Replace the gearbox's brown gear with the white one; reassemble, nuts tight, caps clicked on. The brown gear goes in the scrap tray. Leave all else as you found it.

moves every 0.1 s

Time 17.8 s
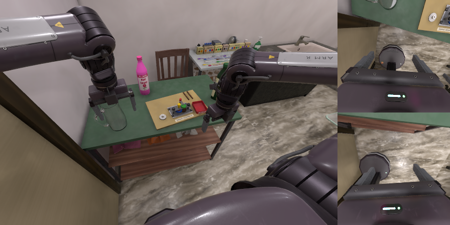C547 R551616336500600500592500539110e608527293 L452593334500600500592500539110e417513268

R500499499 L499499498
hold
R499501499501499501500
R498504499501498503500
R497507499501496505500
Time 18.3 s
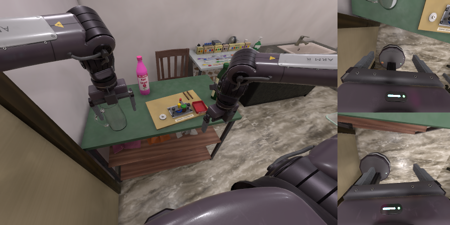C547 R551617336498600501591502541110e610529293 L452593334500600500592500539110e417513268

R495511500501494506500
R492515501502493508500
R488518500503491510500
R484520499503490511500
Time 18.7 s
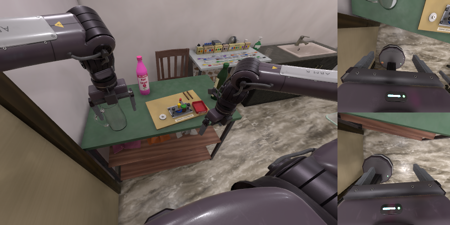C547 R547624337485599503585511551110e614540290 L452593334500600500592500539110e417513268

R479521498504489512500
R473523497506487512500e504543496
R466523496507486513500e502545495
R460522493507485513500e497549497
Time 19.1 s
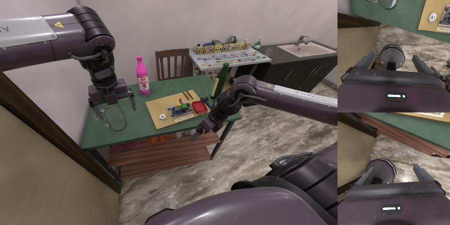C547 R535635337466594505571522567110e616558288 L452593334500600500592500539110e417513268

R454519492508485513500e493552497
R447515491509484514500
R442512488510484513500
R439508486511484512500
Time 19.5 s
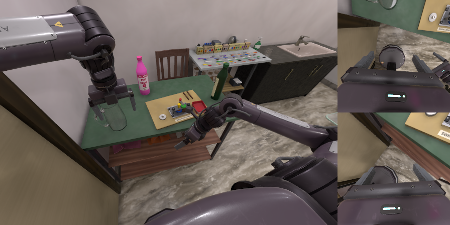C547 R512642333447584506547523585110e611580288 L452593334500600500592500539110e417513268

R439503484511484512500
R441499483511485511500
R444495482511486510500
R447492482510487509500e470531503
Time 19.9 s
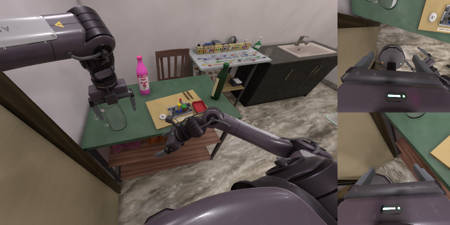C547 R486642327432573505523514596110e600596289 L452593334500600500592500539110e417513268

R454490482509489507500e472526502
R461489483508491506500e476520502 L500500499
R468490486507493505500
R477492489505494504500
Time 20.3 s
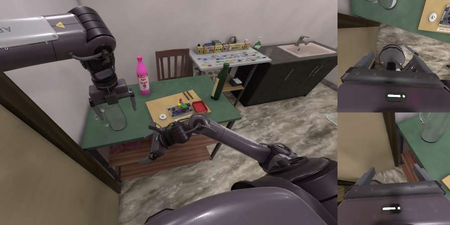C547 R469638320425566504507503600110e589606290 L453593334500600500592500539110e417513268

R486495492503496503500
R494497496
hold
hold
hold
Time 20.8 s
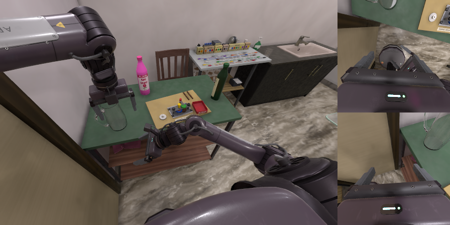C547 R465637318423564503504500600110e587607291 L453593334500600500592500539110e417513268

hold
hold
R499499498
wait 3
B501498500
